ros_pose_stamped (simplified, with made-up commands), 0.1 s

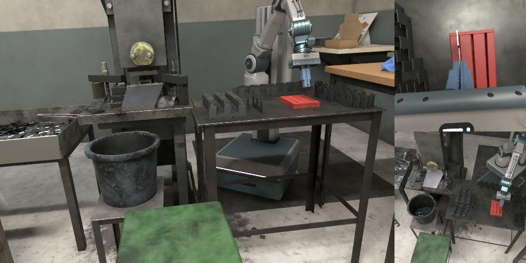R 544 373 776, 29 22 -93, 60 -80 0, 1. Base. Camera 1734 578 983, -81 -49 -32, -50 86 -5
pose: {position: {x: 0.5443, y: 0.3726, z: 0.7757}, orientation: {x: -0.933, y: -0.309, z: -0.175, w: 0.058}}
gripper: {position: 0.0011}
base: {forward: 0.0000, left: 0.0000, turn_left: 0.000}

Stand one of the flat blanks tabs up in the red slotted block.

pose: {position: {x: 0.5439, y: 0.3727, z: 0.7763}, orientation: {x: -0.933, y: -0.309, z: -0.175, w: 0.058}}
gripper: {position: 0.0000}
base: {forward: -0.0002, left: 0.0000, turn_left: 0.000}
